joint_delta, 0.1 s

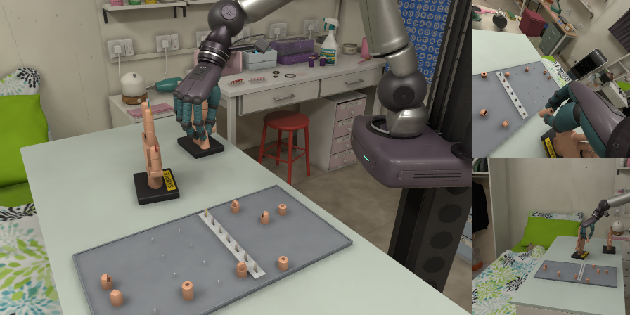R joints 17 25 37 94 16 39 -52, 547 189 207, -1 1 -100, 56 83 0, 10, tips 15 33 124, 21 57 126, 4 59 126, -12 52 121, -27 54 110. Torso joints 617. Base. Camera 503 921 528, -3 -89 -46, -100 3 0

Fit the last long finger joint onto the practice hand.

R597476497483534573432490t501511497i499492497m499497498r500501500l500500500 B500500500
